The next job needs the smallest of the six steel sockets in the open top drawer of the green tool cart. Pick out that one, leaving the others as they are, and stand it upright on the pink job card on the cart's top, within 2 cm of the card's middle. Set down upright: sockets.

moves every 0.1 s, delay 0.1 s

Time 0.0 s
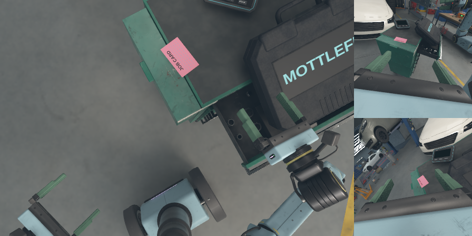C585 R550660276453527584586535537110e610711224 L445677220566535567569507428110e382720150

hold
R500503500 L500503500
R500509500e500509500 L500509500e500509500
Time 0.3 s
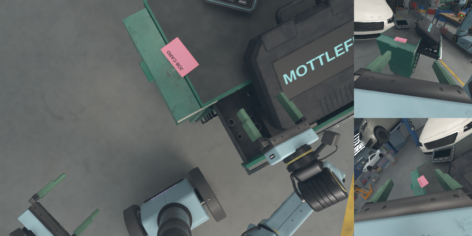C585 R550660276453527584586535537110e610712224 L445678220566535567569507428110e382720150

R500517500e500517500 L500517500e500517500
R500524500e499524500 L500524500e500523499
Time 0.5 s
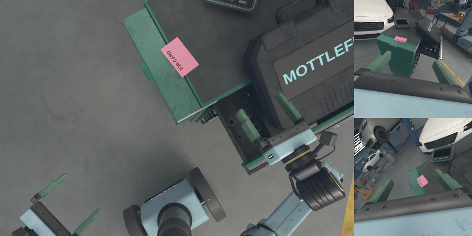C585 R550664276453527584586535537110e610716224 L445682220566535567569507428110e382724150

R500525500e498526500 L500525500e500524498
R500523500e499524500 L500523500e500523499
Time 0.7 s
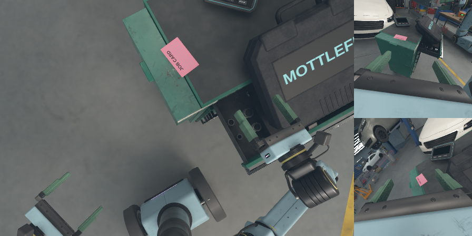C585 R550670276453527584586535537110e609722224 L445687220566535567569507428110e382730149

R500520500e500520500 L500520500e500521500
R500518500e501517500 L500517500e500518501
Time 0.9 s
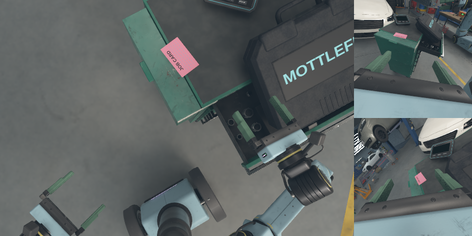C585 R550674276453527584586535537110e609726224 L445692220566535567569507428110e382734149

R500511500e503510500 L500511500e499513504
R500504500
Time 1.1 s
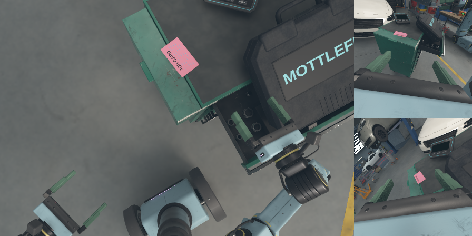C585 R550677276453527584586535537110e610729224 L445695220566535567569507428110e382737150

hold
hold
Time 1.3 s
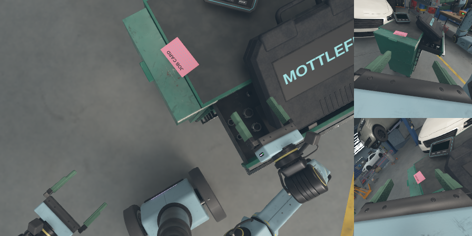C585 R550677276453527584586535537110e610728224 L445695220566535567569507428110e382737150

hold
hold
R497511506499502499500
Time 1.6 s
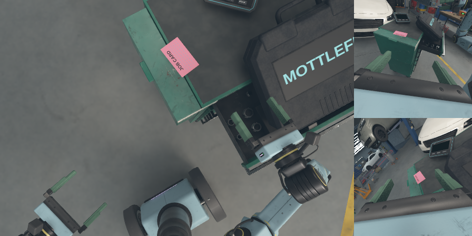C585 R550677276453527584586535537110e610729224 L445695220566535567569507428110e382737150

R494522513499504498489
R494530517497509497500
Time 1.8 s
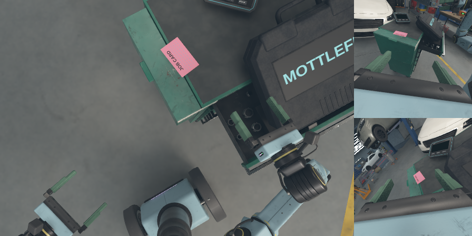C585 R549680278455528585587534535110e609731223 L445695220566535567569507428110e382737150

R495534518496513495479
R497535516495515494500
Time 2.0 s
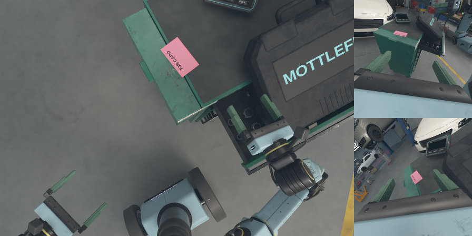C585 R548687282463532587591533527092e610731222 L445695220566535567569507428110e382737150

R499535514494516494487
R501536513494516494500
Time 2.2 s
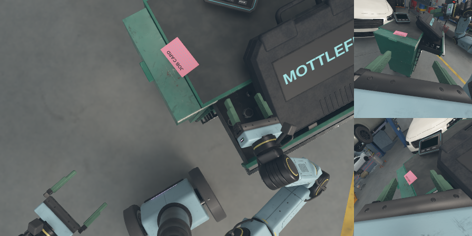C585 R547695285475536590595529515080e611728222 L445695220566535567569507428110e382737150

R503536511495516494487
R506537509495516494500
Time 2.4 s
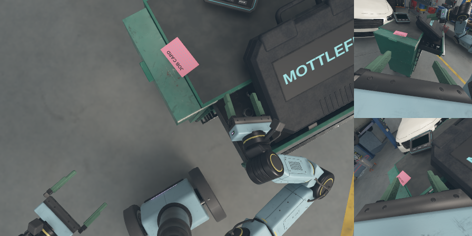C585 R547703288488541590597525502067e613723222 L445695220566535567569507428110e382737150

R508537506494516494488
R511537503494516494500
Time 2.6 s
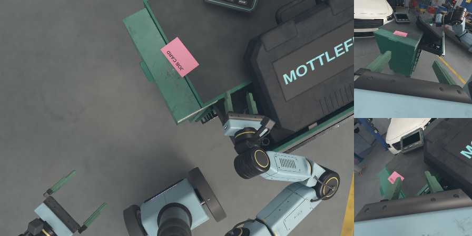C585 R549712290501545589597520489054e614717223 L445695220566535567569507428110e382737150

R514536500494516494487e502433500
R517536498494516494500
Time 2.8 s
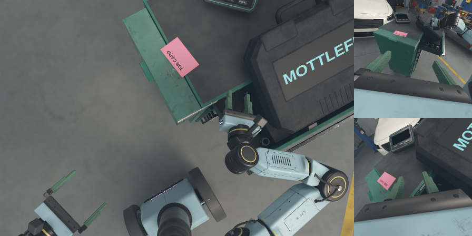C585 R551720290514548587596514477042e615703223 L445695220566535567569507428110e382737150

R518535496494515494500
R519537496494515494500
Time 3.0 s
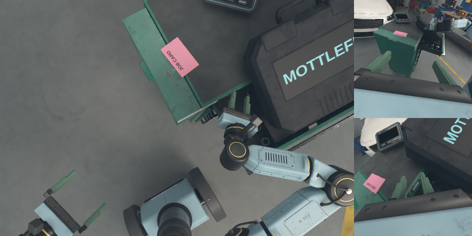C585 R555728290526550582593508465036e612691224 L445695220566535567569507428110e382737150

R520540498495514495500
R518542501497509497500
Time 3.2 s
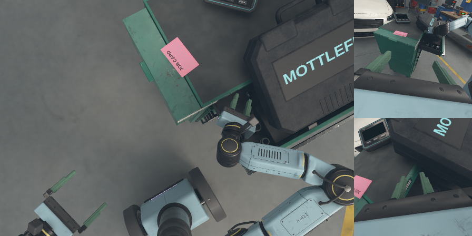C585 R560736289538552577589503455036e607687228 L445695220566535567569507428110e382737150

R515540504499504499500
R512534505
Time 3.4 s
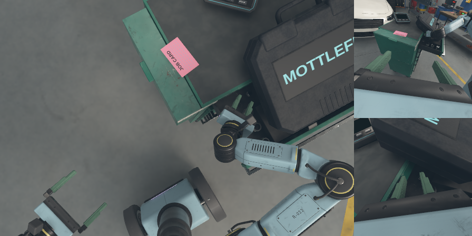C585 R564745290543552574586500450036e606689230 L445695220566535567569507428110e382737150

R508526505
R504514503
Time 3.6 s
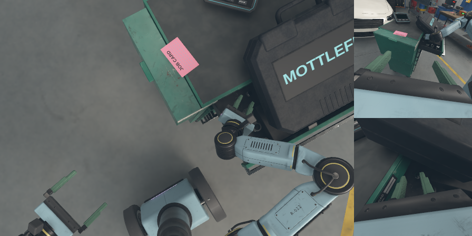C585 R566752291543552574586500449036e606691230 L445695220566535567569507428110e382737150

hold
hold
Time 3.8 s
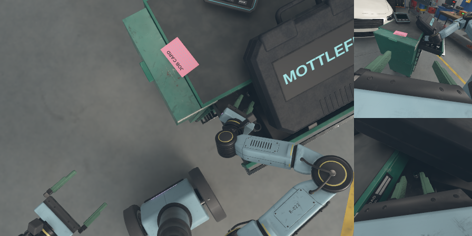C585 R567755291543552574586500449036e606691231 L445695220566535567569507428110e382737150

hold
R502506504
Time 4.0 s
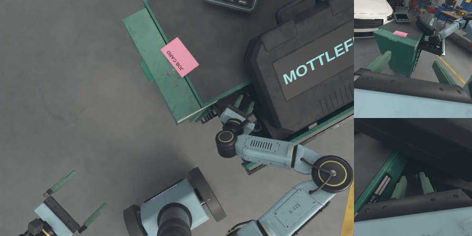C585 R567754291543552574586500449036e606691231 L445695220566535567569507428110e382737150

R505512507
R507516509500501499500
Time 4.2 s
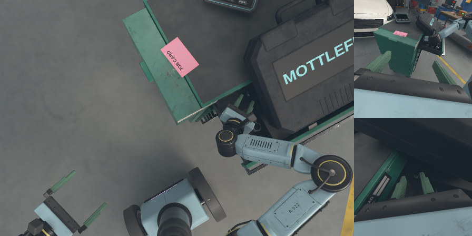C585 R568757293543552574586500449036e606692231 L445695220566535567569507428110e382737150

R508517510
R508517510
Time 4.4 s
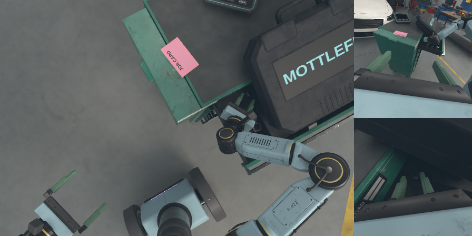C585 R570761295544552573586499449036e604692233 L445695220566535567569507428110e382737150

R509516510501500500500
R508514509
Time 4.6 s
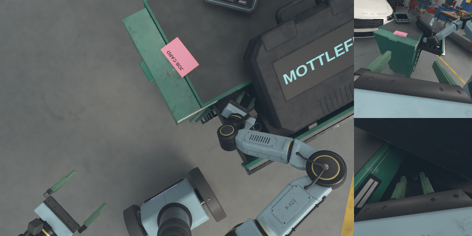C585 R572764297544551574586499449036e603693234 L445695220566535567569507428110e382737150

R506511508500500500500
R504508506
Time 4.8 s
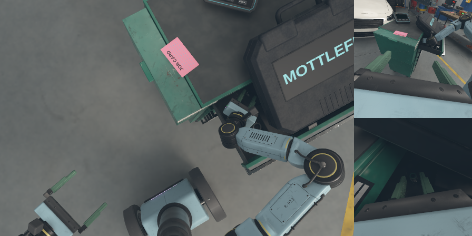C585 R573767299544551574586499449036e603693234 L445695220566535567569507428110e382737150

R504506504
R502504502
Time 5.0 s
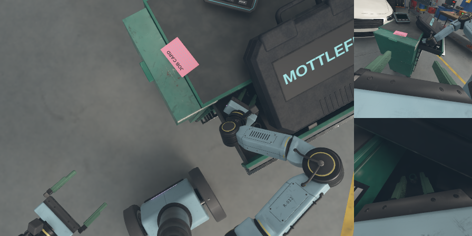C585 R574768300544551574586499449036e602693235 L445695220566535567569507428110e382737150

R501502501
hold
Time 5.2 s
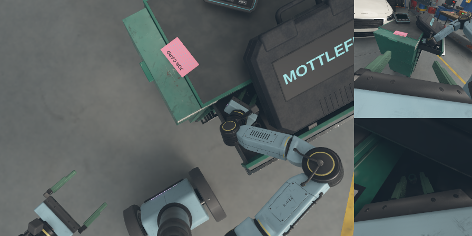C585 R574769300544551574586499449036e602694235 L445695220566535567569507428110e382737150

R500499500500500500464
hold
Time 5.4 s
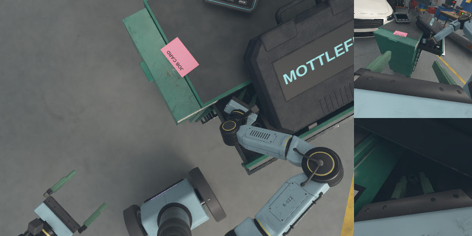C585 R574769300544551574586499449029e602693235 L445695220566535567569507428110e382737150

hold
hold
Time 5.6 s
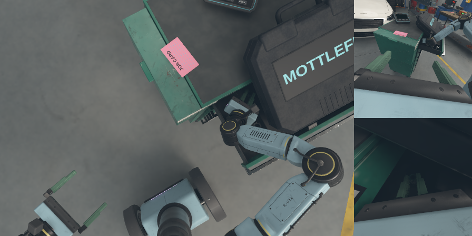C585 R574769300544551574586499449017e602693235 L445695220566535567569507428110e382737150

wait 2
R497495496
R494488492
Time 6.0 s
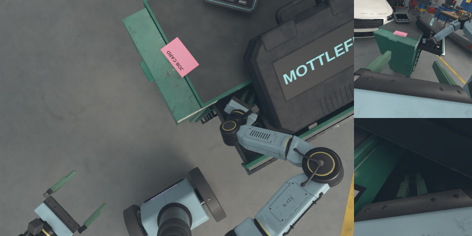C585 R574768300544551574586499449017e603693235 L445695220566535567569507428110e382737150

R490479489
R487472487
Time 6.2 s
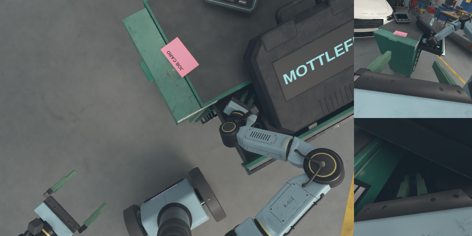C585 R572765298544551573586499449017e604693233 L445695220566535567569507428110e382737150

R484464485500500499500
R484458485
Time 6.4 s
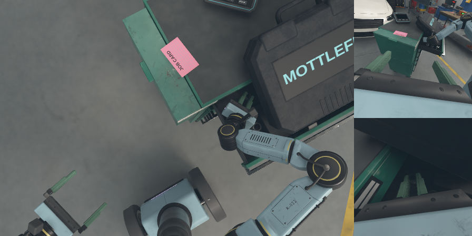C585 R569758295544551574586500449017e605691232 L445695220566535567569507428110e382737150

R487452489e505486491
R489449496500498500500e505484489
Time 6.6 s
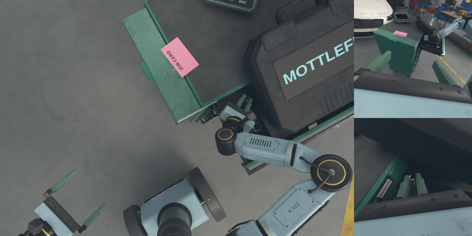C585 R565748292544551574586499449017e606688230 L445695220566535567569507428110e382737150

R481453508500493500500e496479495
R471462518500489499500
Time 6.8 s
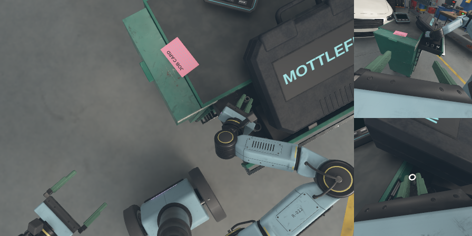C585 R563737292542552575587499451017e606684228 L445695220566535567569507428110e382737150

R461475526500486500500
R455486530500485500500
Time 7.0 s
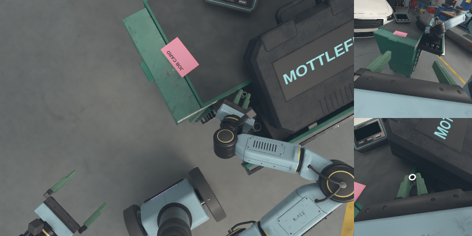C585 R555730296536551578591499459017e601678230 L445695220566535567569507428110e382737150

R452492532500484500500
R451496532500484501500
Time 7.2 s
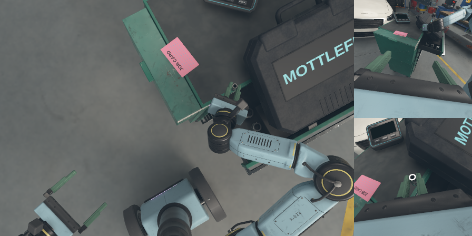C585 R545727303527551582595498470017e594673233 L445695220566535567569507428110e382737150

R451498532500484501500
R452500532500484501500
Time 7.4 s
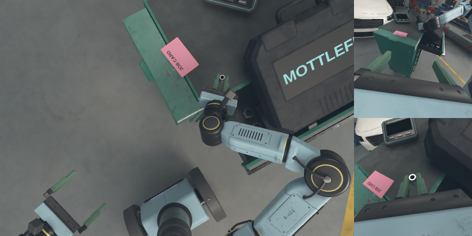C585 R534726310517552584598499481017e587670237 L445695220566535567569507428110e382737150

R453503531500486501500
R455507530500488501500
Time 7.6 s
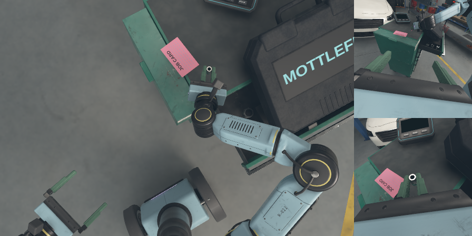C585 R523727316507552585600499492017e580669240 L445695220566535567569507428110e382737150

R462511526501492501500
R470515521
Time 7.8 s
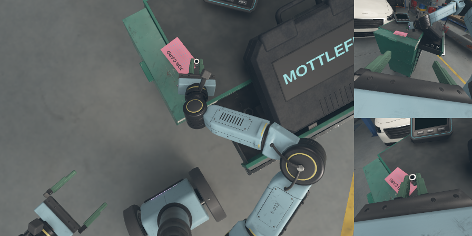C585 R514728322500552585600499500017e572670244 L445695220566535567569507428110e382737150

R480516514500499500500
R487514509
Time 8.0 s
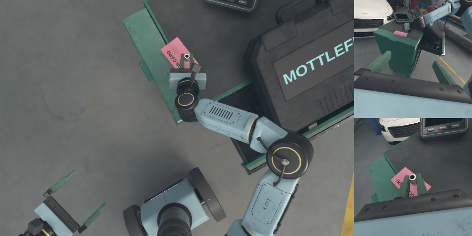C585 R507732326499552586600499502017e566672246 L445695220566535567569507428110e382737150

R494509505
hold
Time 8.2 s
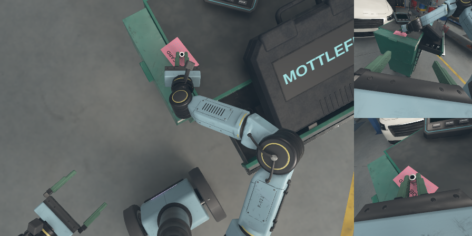C585 R505734328499552585600499502017e564673247 L445695220566535567569507428110e382737150

hold
hold
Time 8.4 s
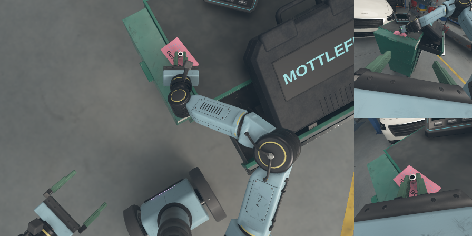C585 R505735328499552586600499502017e564673247 L445695220566535567569507428110e382737150

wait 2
R501500500
hold
R501500500
hold
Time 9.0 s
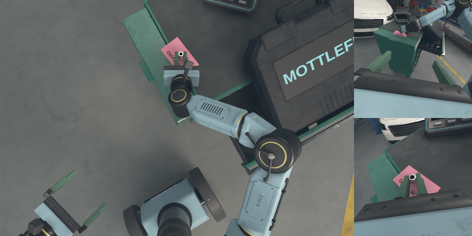C585 R506735328499552586600499502017e564673247 L445695220566535567569507428110e382737150

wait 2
R500501500
R500503500
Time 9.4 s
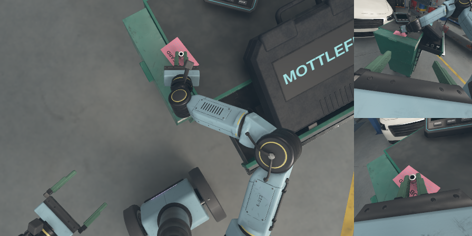C585 R506735328499552586600499502017e564673247 L445695220566535567569507428110e382737150

R500505500
R500505500
